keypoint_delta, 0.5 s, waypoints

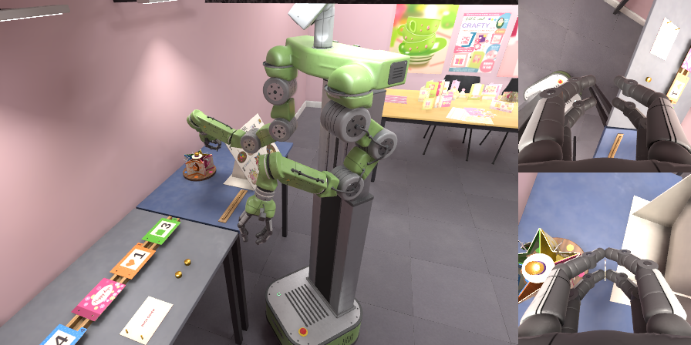R -273 766 1543, 22 82 52, 98 -18 -13, 0, tips 18 -6 146, 18 7 146, -18 7 147, -18 -7 147. L -54 705 745, -28 94 -16, -96 -28 4, 24, tips 19 20 147, 18 -20 146, -18 -20 146, -18 20 146. Base. Camera 952, -2 53 85, 100 4 0

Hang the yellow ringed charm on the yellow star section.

R501458536483522462483521472t500502499i500497498m500495498r500505498 L500500500495499500504502500t500500500i500500500m500500500r500500500 B500500500
